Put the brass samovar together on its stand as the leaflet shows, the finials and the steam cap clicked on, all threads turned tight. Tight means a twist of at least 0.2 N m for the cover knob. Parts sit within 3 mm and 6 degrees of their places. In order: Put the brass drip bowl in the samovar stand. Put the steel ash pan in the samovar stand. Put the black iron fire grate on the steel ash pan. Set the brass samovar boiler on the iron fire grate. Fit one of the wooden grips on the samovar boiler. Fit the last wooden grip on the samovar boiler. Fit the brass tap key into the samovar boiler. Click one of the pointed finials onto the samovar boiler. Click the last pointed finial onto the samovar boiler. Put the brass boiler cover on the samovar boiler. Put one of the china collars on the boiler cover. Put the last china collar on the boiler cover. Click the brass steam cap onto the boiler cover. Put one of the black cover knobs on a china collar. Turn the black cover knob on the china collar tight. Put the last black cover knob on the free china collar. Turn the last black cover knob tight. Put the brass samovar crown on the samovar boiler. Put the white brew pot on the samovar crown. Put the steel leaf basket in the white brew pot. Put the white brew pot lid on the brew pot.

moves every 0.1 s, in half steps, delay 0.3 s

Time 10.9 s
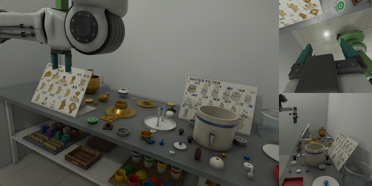C516 R404542474500600500585500447094e386495395

hold
R500494500
R500482500e500482500
R500466500e500466500
R500452500e500456500
R502450499e500456500
R502452499e500456500
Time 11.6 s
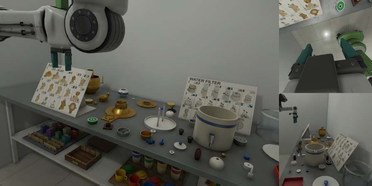C516 R404540474500600500585500447094e386494395

R500458500e500458500
R500460500e500460500
R500464500e500464500
R500466500e500466500
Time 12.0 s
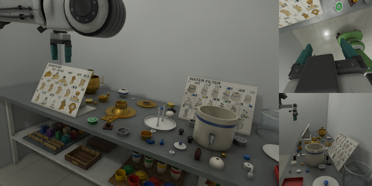C516 R405529474500600500585500447094e386484395

R500476500e499470498
Re499482498
hold
hold
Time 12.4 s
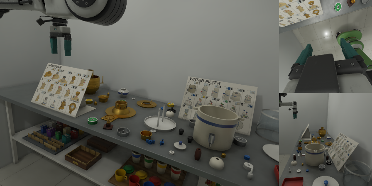C516 R404522474500600500585500447094e386476395

hold
hold
B501499500
B504493501
B509484502
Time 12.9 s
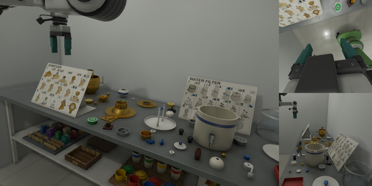C516 R405522474500600500585500447094e386474395

B514475504
B518466505
B522459506
R502498499 B526453507
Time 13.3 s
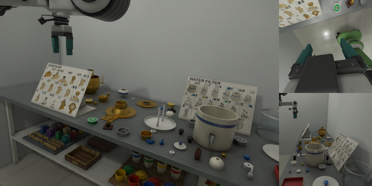C516 R410522474500600500585500447094e393474394

B529449507
B531445507
B532443508
B531444508
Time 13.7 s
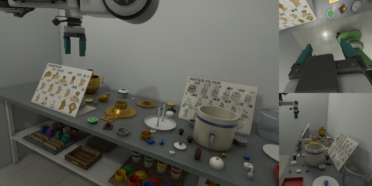C516 R425522472500600500586500449094e408474392

B530445508
B529449507
B526454506
B522460506
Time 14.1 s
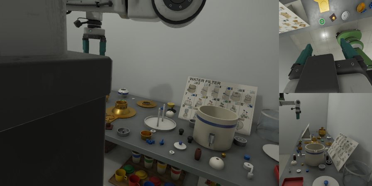C516 R449522471500600500587500451094e434474391

B517468505
B512477503
B508486502
hold
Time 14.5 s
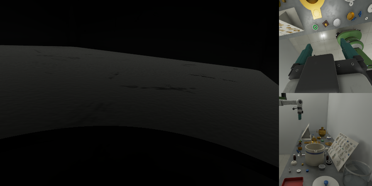C516 R469521470500600500588500452094e456474389

hold
hold
hold
hold
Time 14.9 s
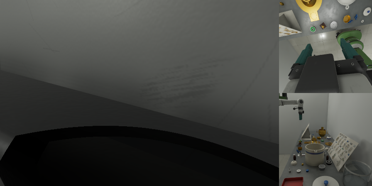C516 R475522470500600500588500453094e463474389

hold
hold
R513520494500498500482
R525544488500496500500
R540568480500494500500
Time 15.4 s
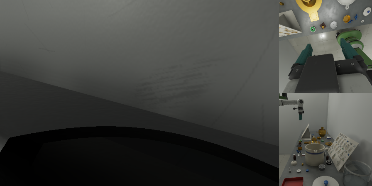C516 R475522470500600500588500453094e463474389

R550582474500492500500e499548484
R555590470500492500500e500552483
R556592472500492500500e504552488
R556594472500490500500
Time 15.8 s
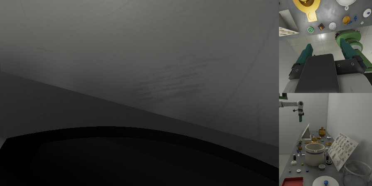C516 R481532467500600500590500456083e462482386

R556594472500490500500
R556592472502492499500
R557592473502492499500
R556592472499490498500e515556494
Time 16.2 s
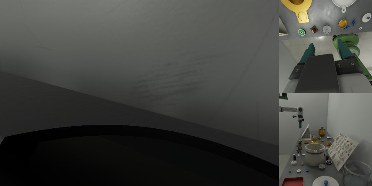C516 R492550462499600500592500462076e463491384

R556594472499490498500e518552498
R556594472500492500500
R554592473500492500500
R548592475500492500500
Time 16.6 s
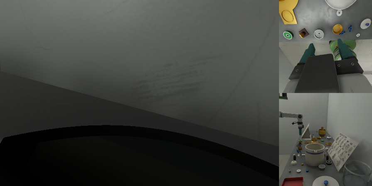C516 R505573455500600500595500469076e467507382

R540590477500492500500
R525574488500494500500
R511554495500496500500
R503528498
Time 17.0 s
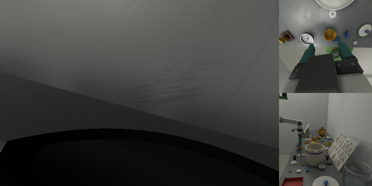C516 R515590450500600500597500474076e471517382

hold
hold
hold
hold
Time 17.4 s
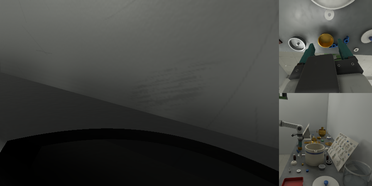C516 R519603448500600500597500477076e475523381

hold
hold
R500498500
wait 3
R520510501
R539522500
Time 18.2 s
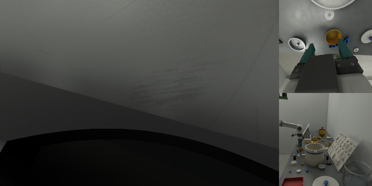C516 R519602448500600500597500477076e475523381

R540534499
R526538499
R512534499
R503524498
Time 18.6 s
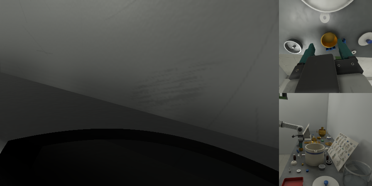C516 R524606448500600500597500477076e477525382

R500512500
R500504500
R500500500
R500500500500500500460
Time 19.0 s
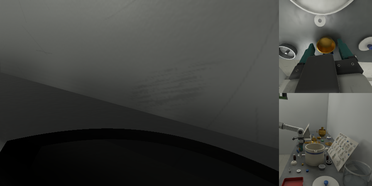C516 R526612448500600500597500477076e480529384

R500500500500500500460
R500500500500500500460
hold
R500498500500500500460
R500498500500500500460
R500498500500500500460
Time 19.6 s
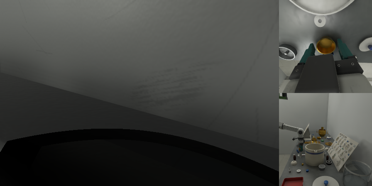C516 R526612448500600500597500477070e480530384

R500500500500500500490
R500500500500500500490
R500500500500500500490
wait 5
R500480500
R499460498
R486442500e477468499
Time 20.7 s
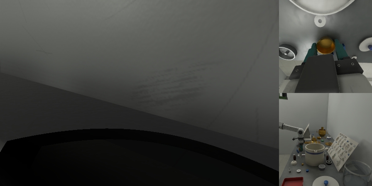C516 R526612448500600500597500477058e480530384

R471432503e471458496
R444434507500500500500
R421444508
R403466510
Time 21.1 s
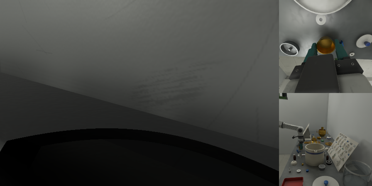C516 R525605448500600500597500477058e478526383

R396484510
R396496510
R401498511
R424500508
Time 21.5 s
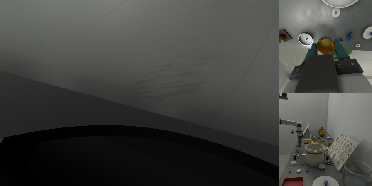C516 R509594450500600500597500477058e471517379

R446500505
R472500502
hold
R500498500
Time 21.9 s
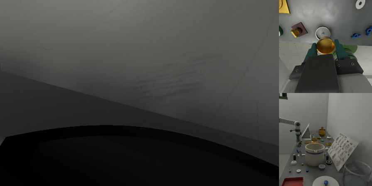C516 R488593452500600500597500477058e469514375

hold
hold
B504500500
B511501500
B517503500
